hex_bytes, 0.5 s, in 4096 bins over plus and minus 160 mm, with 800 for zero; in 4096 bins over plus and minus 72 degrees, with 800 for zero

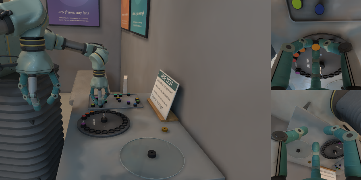R -266 238 543, 0 100 0, -21 0 98, 39, tips 0 -28 147, 24 14 147, -24 14 147. L -171 430 1003, 0 100 0, 76 0 65, 16, tips 0 16 146, 13 -8 146, -14 -8 146. Base. Camera 491, 1 33 94, 100 -5 0

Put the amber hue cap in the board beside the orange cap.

800800800800800800B898008008008008008008008008007B175F891800800800FE3800800800800800800800800800800800800
